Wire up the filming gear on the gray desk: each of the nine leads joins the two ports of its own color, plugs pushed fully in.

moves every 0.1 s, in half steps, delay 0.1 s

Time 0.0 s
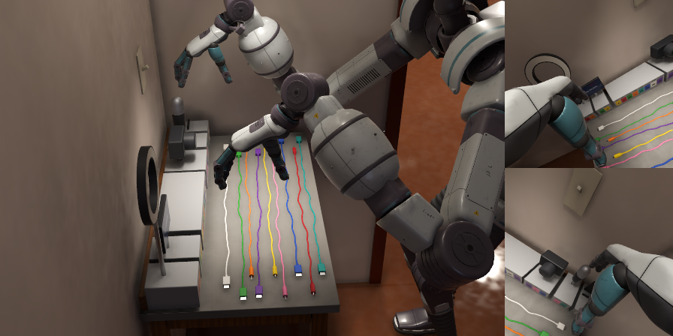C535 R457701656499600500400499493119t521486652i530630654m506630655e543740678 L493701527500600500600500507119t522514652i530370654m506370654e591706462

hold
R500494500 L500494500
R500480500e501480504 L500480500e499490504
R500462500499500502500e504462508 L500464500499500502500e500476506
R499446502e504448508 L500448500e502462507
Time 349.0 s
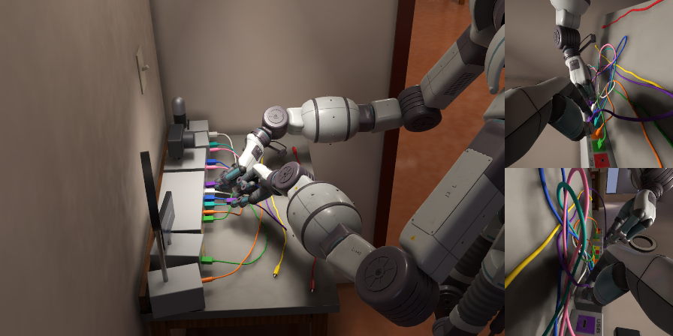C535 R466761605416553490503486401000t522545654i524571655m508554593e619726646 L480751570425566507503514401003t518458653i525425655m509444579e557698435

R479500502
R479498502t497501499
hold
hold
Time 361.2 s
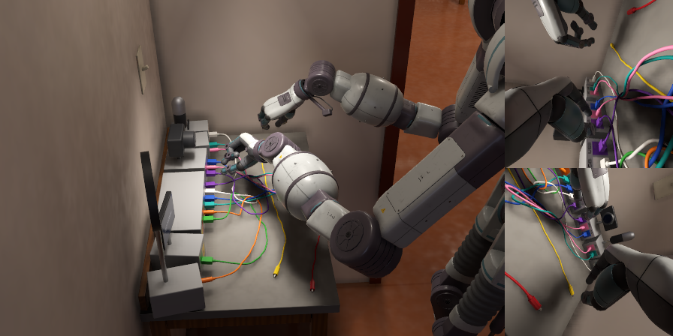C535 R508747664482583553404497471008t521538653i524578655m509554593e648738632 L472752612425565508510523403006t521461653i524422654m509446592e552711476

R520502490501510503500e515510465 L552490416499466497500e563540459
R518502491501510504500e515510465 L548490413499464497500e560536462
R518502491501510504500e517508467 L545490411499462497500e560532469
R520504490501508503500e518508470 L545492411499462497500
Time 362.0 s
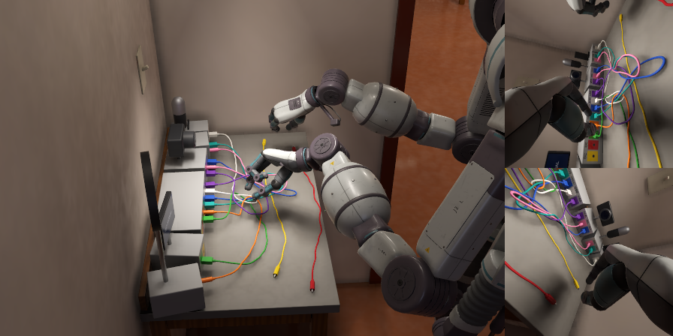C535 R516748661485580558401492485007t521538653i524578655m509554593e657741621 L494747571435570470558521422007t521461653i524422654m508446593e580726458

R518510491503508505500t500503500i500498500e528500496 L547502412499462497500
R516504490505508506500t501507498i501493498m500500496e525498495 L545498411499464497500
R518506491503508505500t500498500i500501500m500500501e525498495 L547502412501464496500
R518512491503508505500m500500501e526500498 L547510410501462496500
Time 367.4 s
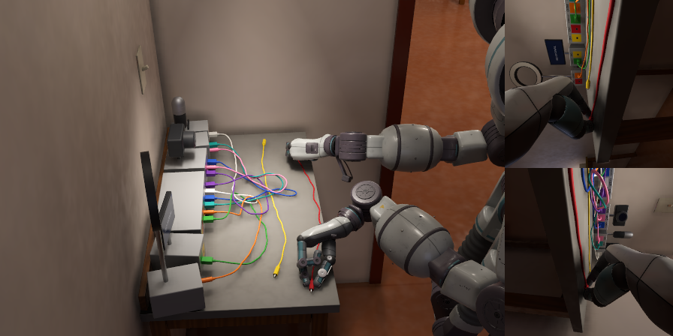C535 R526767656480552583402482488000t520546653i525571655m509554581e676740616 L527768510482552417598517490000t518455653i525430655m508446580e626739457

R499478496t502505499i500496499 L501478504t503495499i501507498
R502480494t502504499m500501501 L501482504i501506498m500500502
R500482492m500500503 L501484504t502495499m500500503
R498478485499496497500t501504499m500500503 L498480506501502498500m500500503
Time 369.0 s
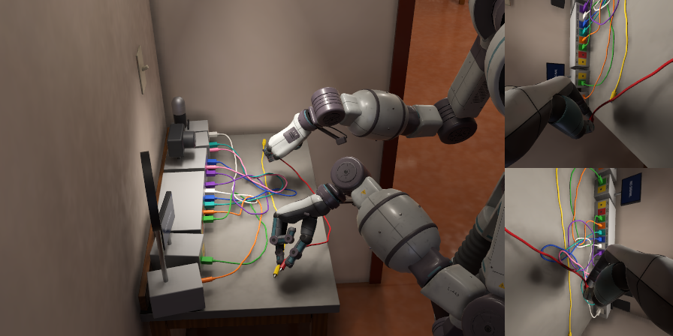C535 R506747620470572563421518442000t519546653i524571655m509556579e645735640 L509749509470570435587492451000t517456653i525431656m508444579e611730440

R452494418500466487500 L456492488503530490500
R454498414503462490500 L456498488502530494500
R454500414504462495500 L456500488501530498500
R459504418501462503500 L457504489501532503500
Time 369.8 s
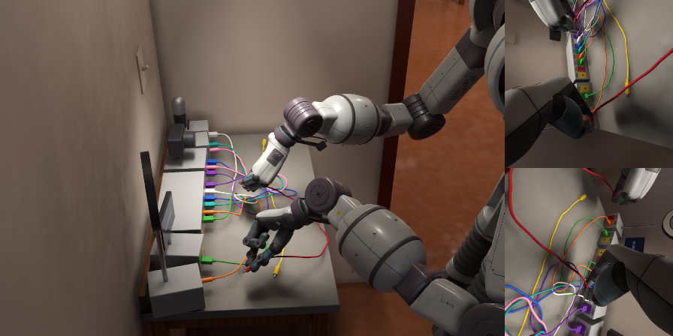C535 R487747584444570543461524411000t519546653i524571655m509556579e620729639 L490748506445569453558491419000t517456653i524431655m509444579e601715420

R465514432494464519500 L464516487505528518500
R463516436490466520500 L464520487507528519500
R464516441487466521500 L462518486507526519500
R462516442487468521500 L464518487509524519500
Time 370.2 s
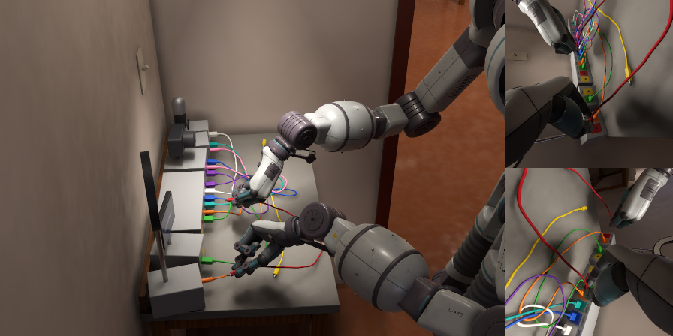C535 R479750569427564524482516403000t519546653i524571655m509556579e616728640 L482751504429563468541500409000t517456653i524431655m509444579e602708411

R463516444488470519500 L466518487509522519500
R470512455488474517500e469480518 L474516490507520517500
R478508470490482512500e476482516 L482512492505514512500
R488506484494490506500e484488510 L491506495503508505500t504491498i501508497
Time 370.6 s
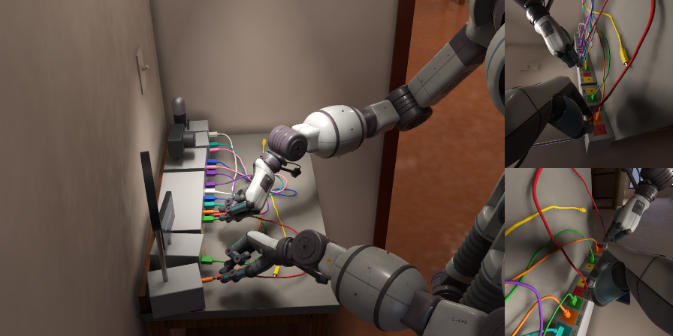C535 R472752558416554504500507400000t519546653i524571655m509556579e610724643 L475753502418554483526509404000t517456653i524431655m509444579e604704407

Rt501507498i501492498e494494506 Lt504492498
Rt501506498i501493498 Lt504495499i501505499m500500501
Rt501503499i501496499m500500501 Lm500501502
Rm500499503 Lt502494498i501505498m500501503
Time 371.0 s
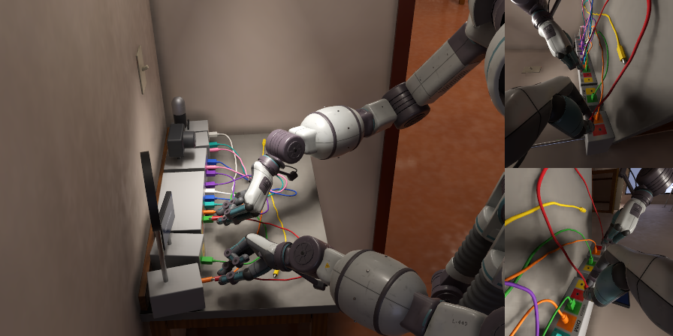C535 R471753556415553500503505400000t519545653i524571655m509556579e608723644 L474754502417554485524510403000t519456653i524430656m508444580e604703407

Rt501504499 Lm500501503
Rm500499503
Rt501505499 Lt501494499
R500512500498500499500i500495499m500500501 L497510497i501507498
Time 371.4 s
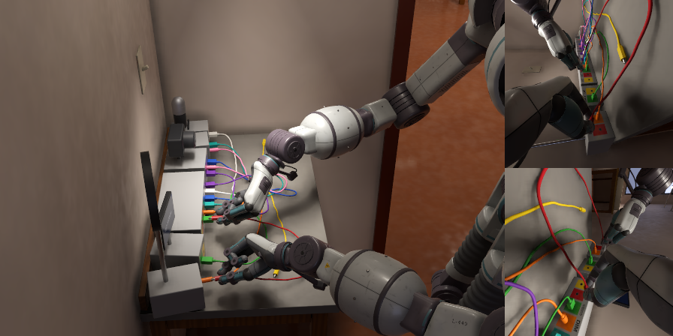C535 R471753556415553500503505400000t519545653i525571655m509554583e608723644 L474754502417554485524510403000t519456653i525430655m508445583e604704407

R500530500499502497500t501506499 L492524493502500501500
R497536501 L490532493t501493498m500500499
R492528500i501495498m500500499 L489528494
R487516500 L489518496
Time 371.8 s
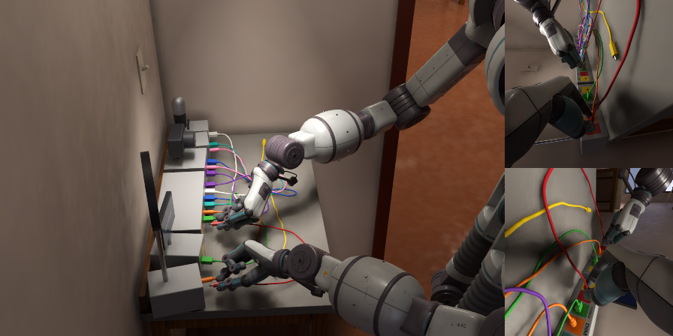C535 R470758556416554501502505400000t519545653i524571655m509555583e608723643 L472759501417553485524511403000t518456653i525430655m508445582e604705408

R490512499 L490510499
R492506500 L492504500
R492502500 L494502498
L496502499
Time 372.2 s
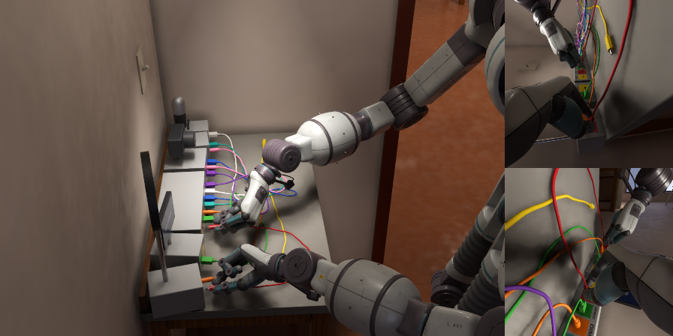C535 R468760556416554501502505400000t519545653i524571655m509555582e606723643 L470760500417553485524511403000t518456653i525430655m509445582e603706409

hold
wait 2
R497500501i501494498 L499500497
R496500501t501506498m500501499 L495500496t501493498i501508498m500500499
R494500498 L495500496
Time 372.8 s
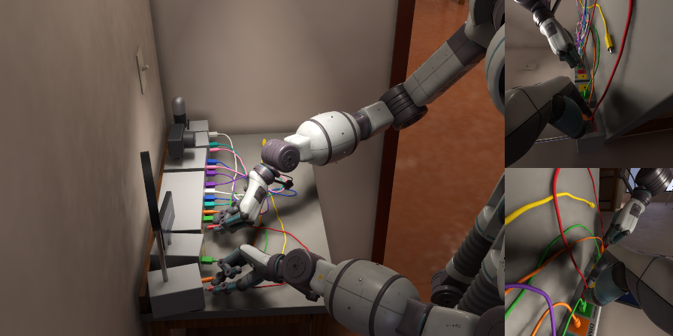C535 R468760556416554501502505400000t519545653i524571655m509555582e606722643 L470761500417553485524511403000t518456653i525430655m509445582e603706409

R494500498m500501499 L494500498m500499498
R496500501 L494500498
R496500501 L494500498
R496500501 L494500498t502491498
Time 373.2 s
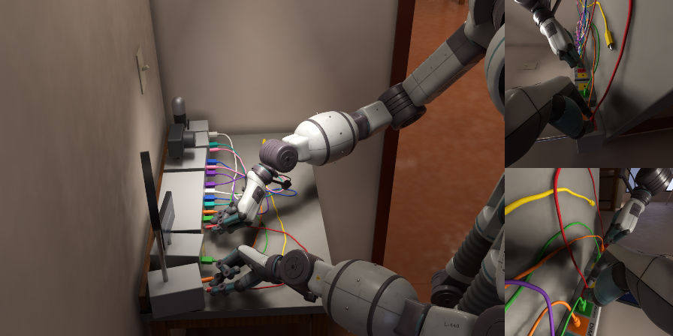C535 R466760556416554501502505400000t519545653i525571655m509556581e605722642 L469761500417553485524511403000t518456653i525431655m509444580e602706409

R494500500 L492500498t502490498i501509497m500500499
Lt502489497i502510496
Rt502507498i501493498m500500499 Lt502487496i502512495
Rt502509497i501491497m500500498 Lt502486495i502513495
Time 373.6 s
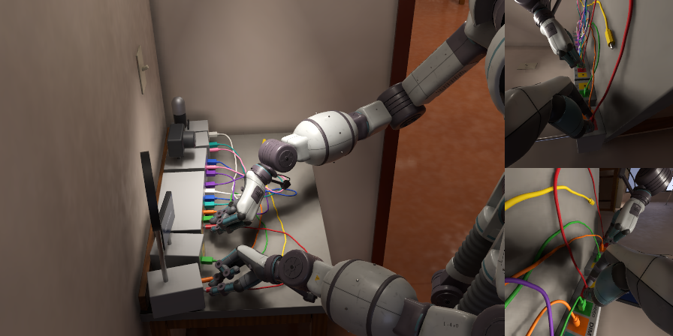C535 R466760556416554501502505400000t519546653i525571655m509556581e604722642 L468761499417553485524511403000t518456653i525431655m509444579e601706409

Rt502510497i502490497 Lt502485495i502514495
Rt502514496i502486496 Lt503482494i503517494
R494502500t503522492i504479491 L494502500t504475491i504524490
R492502500t504525491i504476490 L490502499t504474490i504525489
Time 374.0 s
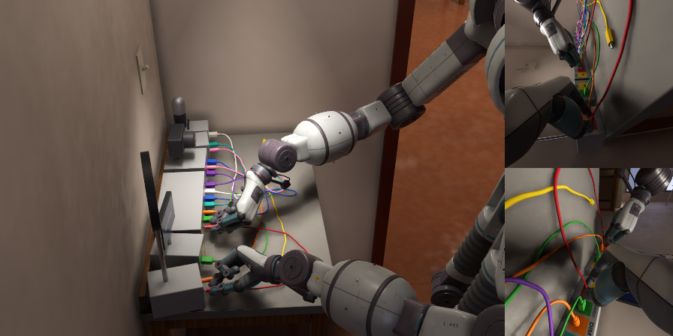C535 R466760556416554501502505400000t519546653i525570655m509556579e604722642 L468761499417554485524511403000t518455653i525432655m509444579e601706409

R492502500 L490502497t506482494i501516493
R494502500t505516494i500485493 L494502498t506483494i498515493
R496500501t505518493i499483492 L498500499t505507503i495493502m500501514
Rt502496502i496504502m500499514 Lt506503503i497496502
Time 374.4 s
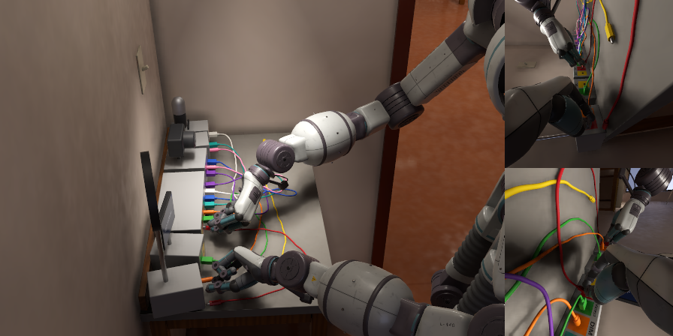C535 R464761556416554501502505400000t519553651i529564653m509556579e603721642 L466761499417553485524511403000t515446650i527439653m509444579e600705410

Rt503499502i497502502 Lt507500501i499499500m500500510
Lt506487496i502512495m500500499
Rt502503499i499497499 Lt505477491i504523490m500501496
Rt503514495i502485494m500500497 Lt505484495i503515495m500500496
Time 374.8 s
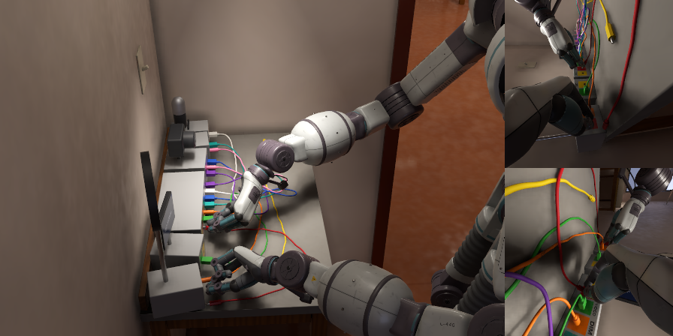C535 R464760556416554501502505400000t520550653i525567655m509555592e602721642 L466761499417553485524511403000t519449652i525435654m509445592e600705410

Rt504523491i504477490m500499496 Lt504493498i501506498m500500496
Rt505525490i505476489m500500496 Lt503501500i499499500m500500496
Rt504520493i503480492m500500496 Lt502500499m500500496
Rt503513496i501486495m500500496 Lm500500496
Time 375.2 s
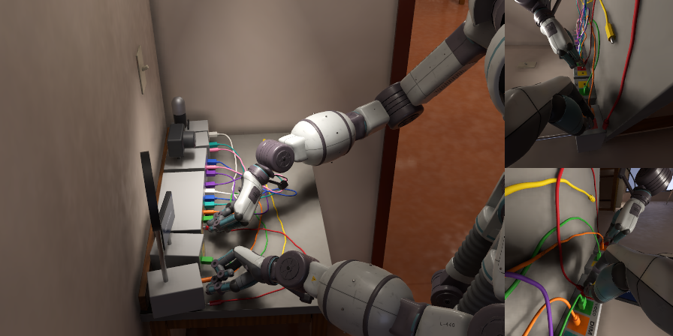C535 R464760556416554501502505400000t519553652i526565654m509554589e602721642 L466761499417553485524511403000t519450653i526435655m509446586e600705410

R504500499t504511496i502489496m500499498 L503500499t502500499i500499500m500500499
R509498499499496502500t504506498i501494498m500499503 L508500500t502501500i500497500m500500504
R515500500t503497500i500503500m500500506e510502507 L515502498t502506501i499492501m500500508
R516500503t502494501i499506501m500501506 L521502494502500501500t501507501i499492501m500499508
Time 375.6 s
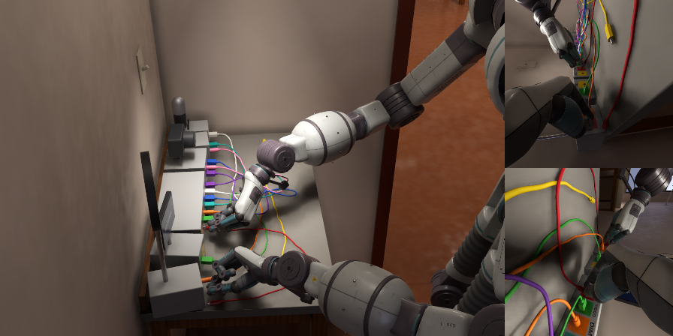C535 R465760556415553500503505400000t519551653i525565655m509554587e603721643 L467761499417553485524511403000t520451652i526433655m509446584e601705409

R516508503i499504500 L519508487506504502500t500506501i499494501m500500506
R511510506501500503500t501494500i499506500 L514514483507508504500t500507500i499494500
R505516504t500495500i499505500 L505520483505506504500t500505500m500500501
R501518504499500502500 L500524487505504504500t500503500
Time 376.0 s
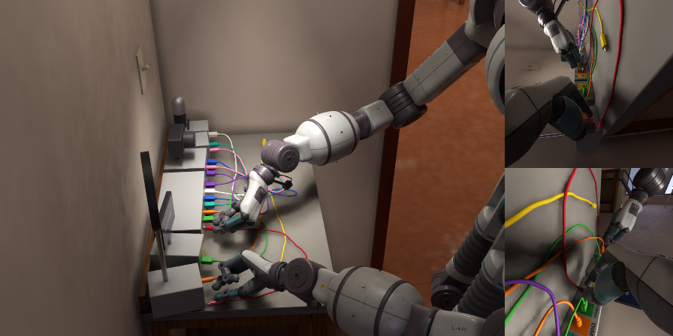C535 R468762557415553499504505400000t521545653i524571655m509555592e606722644 L471763497416553489521514403003t521459653i525425656m509446593e605705408

R496516505499500504500 L498522493i499499500
R496518505t501498500 L498522499502500501500t500499501i499501500
R494514505499500504500t502497501 L496516501t501499500
R495512503499500502500t502495501 L496514501
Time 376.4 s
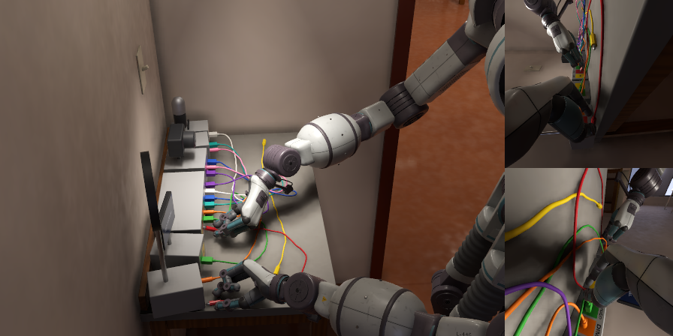C535 R468764557414551499504505400000t520544652i524575655m509555592e606722644 L471767495415552492519517403008t521462653i524422655m509446593e608708409

R495508503 L498510499
R495506503t503494501
hold
Rt504494502 Lt504501501
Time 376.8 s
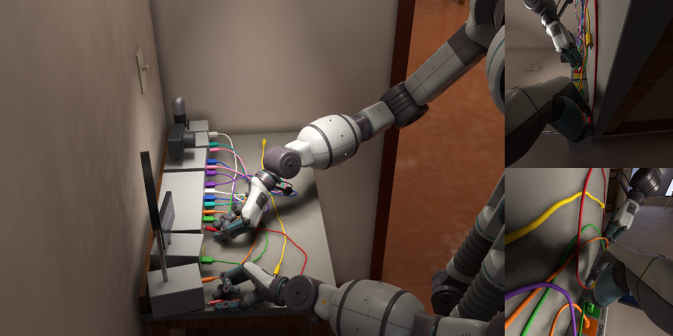C535 R468765557413550499504505400001t520543652i524575655m509555592e606722644 L471769495415551492519517403005t519460653i523423655m509446593e608709410

Lt505501501
hold
Rt504495501 Lt506502501
Rt502501501i500496500 Lt504498501i501504500
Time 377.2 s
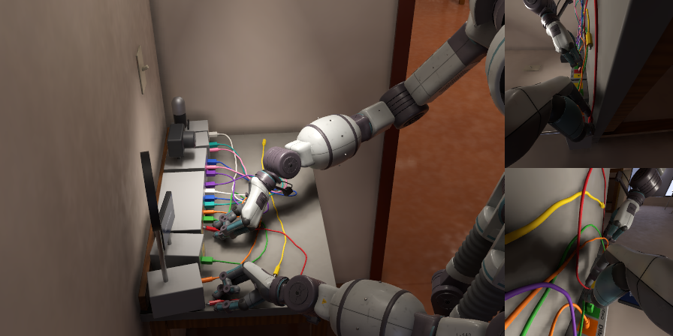C535 R468765557413550499504505400002t520542653i524575655m509555592e606722644 L471769495415551492519517403005t519460653i523423655m509446593e608709410

R497502501t502504500i501494500 Lt503496501i501507500
Rt501504500i501493500 Lt503495500i501507500
Rt501500500i501496500 Lt503494500i501507500
Rt501504499i501494498 L497506501503500499500t503497499i501507499
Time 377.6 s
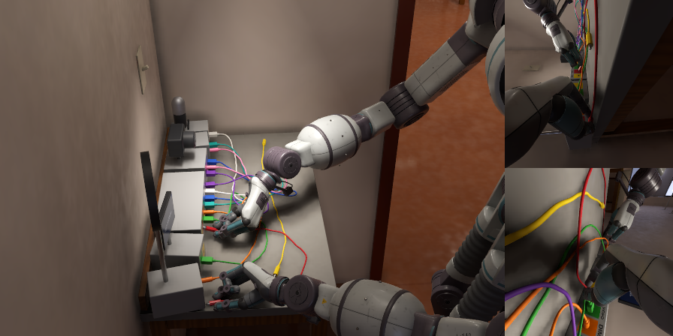C535 R468765557413550499503505400000t520545653i524571656m509555592e607722644 L471768495415551492519517403001t518458654i524428656m509446593e608709410

Rt502508498i501492497m500500497 Lt503494499i501506498m500500499
Rm500499496 Lt503490497i501509496m500500496
R498498499499500497500i501493498m500500496 L498506499500500500500t504486496i502511496
R499492497500500494500t502508498i501492498m500500496 L497504501m500500496
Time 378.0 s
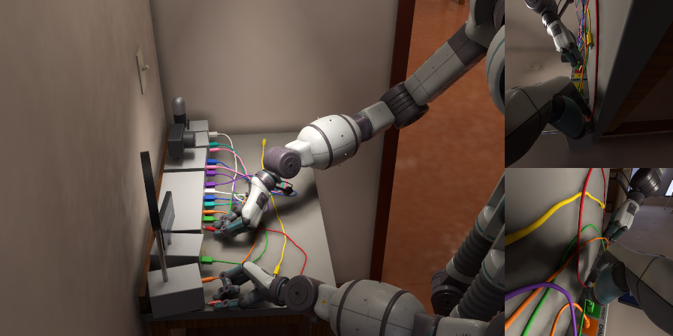C535 R468766557413550499503505400000t520546653i525568655m509554590e607722644 L470768495415552492519518403000t518459654i524431655m509446591e608709410

R499486497501500490500t502509498i502491497m500500496 L499504504m500500496
R499484497500500487500t502510497i502490496m500500496 Lm500500496
R497486497500500487500t502511497i502489496m500500496 L499502504
R495488496501500490500m500500496 Lm500500496
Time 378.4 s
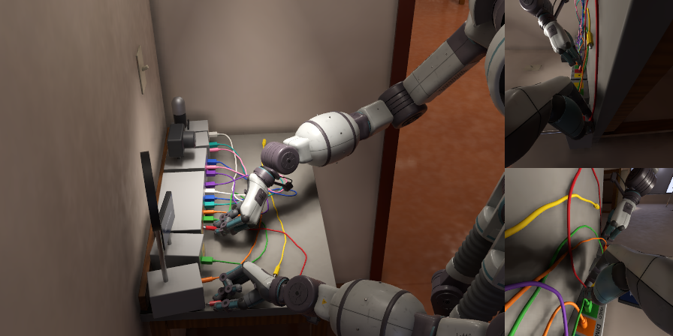C535 R468763557417555499504504400000t521547653i525568655m509554585e605721644 L470768495415551492519518403000t519458654i525432655m509445586e608709410

R493488496500500492500m500500496
R493490496m500501497 Li501508497m500500496
R492494498499500497500t500507498i500493498
R492498500i500494498m500500502 Lm500499497
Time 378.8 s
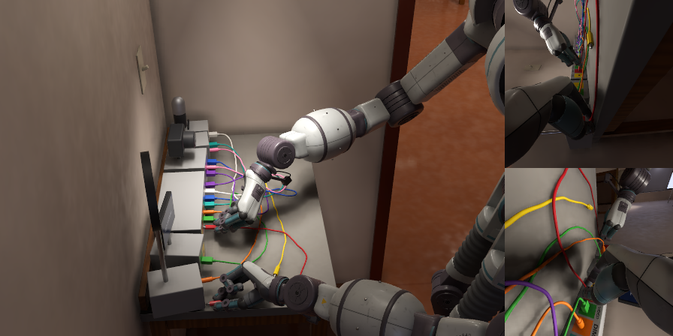C535 R468761556420560500504505400000t522547653i525568655m509555580e603720643 L470768495415551492519517403000t519458654i525432655m509445582e608709410

hold
Rm500499504
hold
Rm500500503
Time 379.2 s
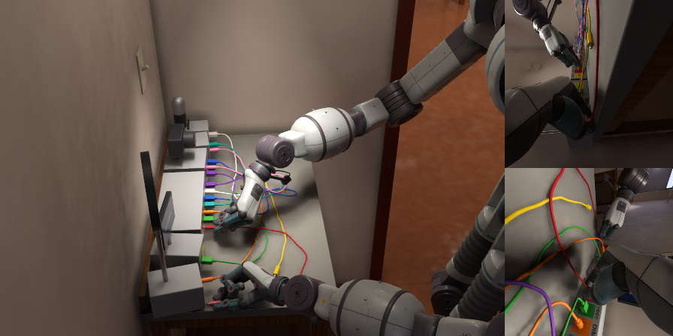C535 R468761556421561499504504400000t522546653i525568655m509555582e602720643 L470768495415551492519517403000t519458654i525432655m509444579e608709410

R491500501m500500503
R487500500
R485500500m500500502
R485502502
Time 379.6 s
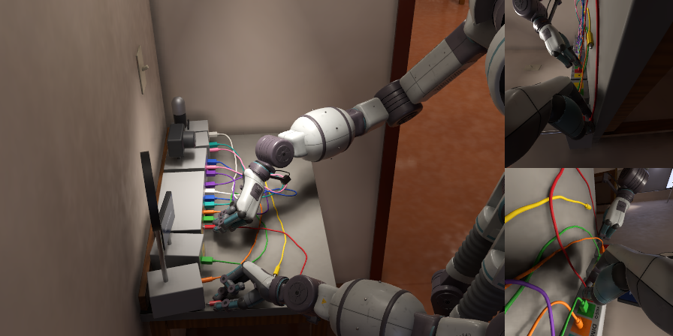C535 R467761556421561499504504400000t522546653i525568655m509554586e602720643 L470768495415551492519517403000t519458654i525432655m509444579e608709410

hold
R491502501
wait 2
L499504502
L499506502498500499500
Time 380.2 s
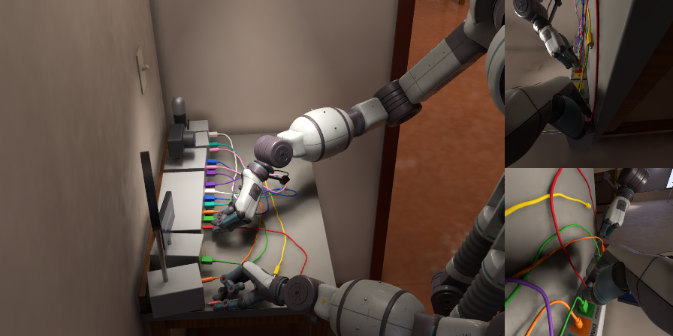C535 R467761556421561499504504400000t522546653i525568655m509554587e601720643 L470768495415551492519517403000t519458654i525432655m509444579e608709410

L499506502496500499500t503488497i501507498
Li501507498
L499506502499500497500
hold
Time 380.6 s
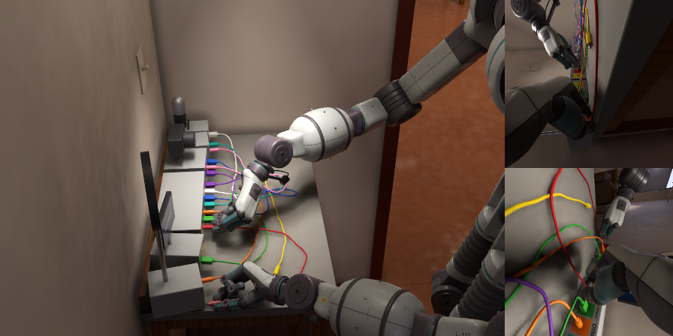C535 R467761556421561499504504400000t522546653i525568655m509554587e601720643 L470768495415551491519516403000t519458653i524431655m509444579e607708410

hold
R487502502m500500501
R482502503
R482500503
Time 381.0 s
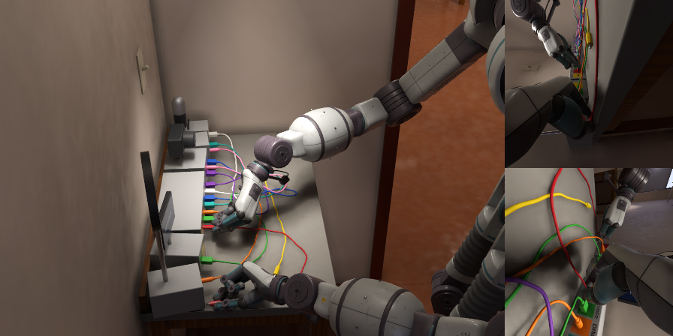C535 R467761556421561499504504400000t522547653i525568655m509554587e601720643 L470768495415552491520515403000t519457653i524431655m509444579e607708410

R480500502
hold
hold
L499500502500500500500
L500494500
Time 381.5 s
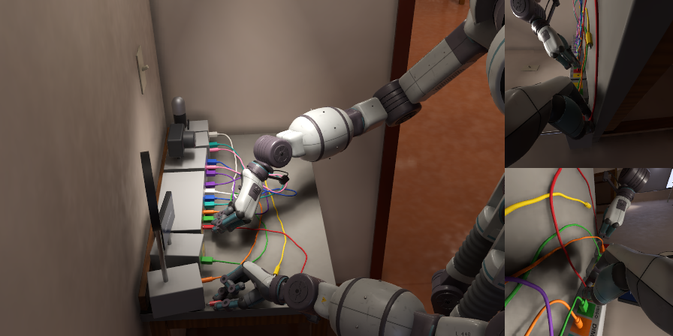C535 R466761556421561499504504400000t523546653i525568655m509554588e600719643 L471768495415551491520515403000t519457653i524431655m509444579e607708410

L501488503
L503484505500500500500t502491498i501506498
L507484511498498499500t502494498i501504498m500500501
L509482518494496498500t501495499m500500503
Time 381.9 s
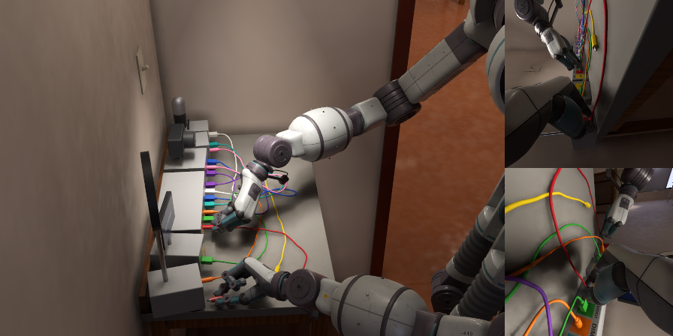C535 R466761556421561499504504400000t523546653i525568655m509554588e600719643 L472765496415551491520515403000t519457653i524430655m509444579e608707409

L507482523493496496500i501504499m500501504
L502486520495496496500m500501504
L494490511497498497500
L492494506
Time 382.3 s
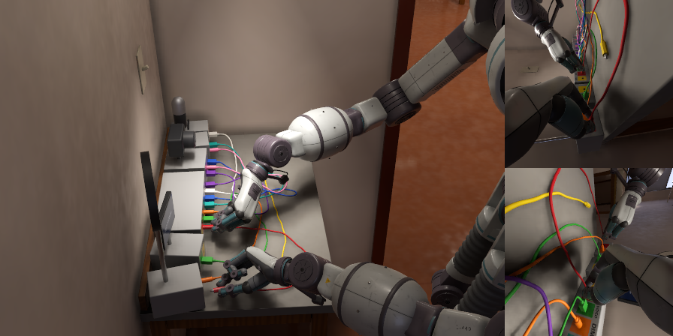C535 R466761556421561499504504400000t523546653i525568655m509554588e600719643 L473761500416552486523511403000t520457653i525429656m509445583e607707409

L491498501i500505498m500500501
L496504501t501496499
hold
hold
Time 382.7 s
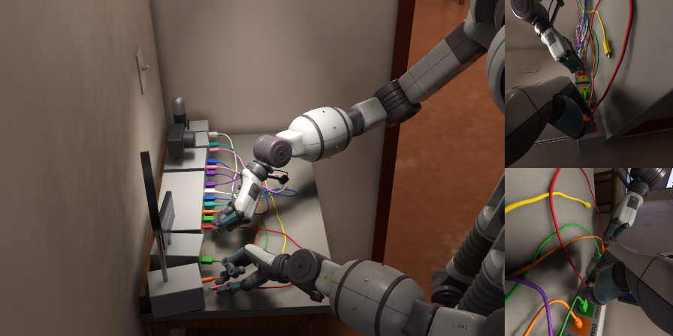C535 R466761556421561499504504400000t523546653i525568655m509554588e600719643 L472760500416553486523511403000t520457654i524430655m509445585e605706409

hold
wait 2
L494506500
hold
hold
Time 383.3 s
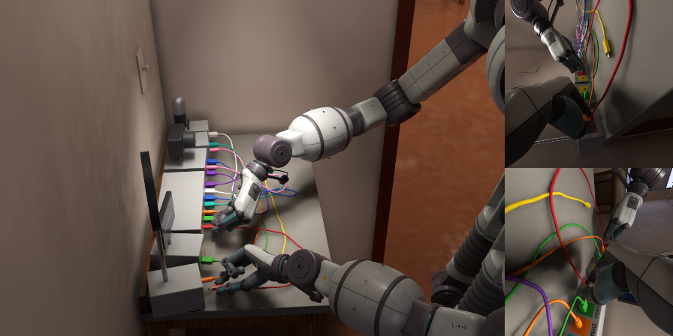C535 R466761556421561499504504400000t523546653i525568655m509554588e600719643 L472761500416553486523511403000t520457654i524430655m509445585e605706409

hold
L494504500499496504500t501494498i501505499
L488504498498494506500
L488506498i501506498m500500499
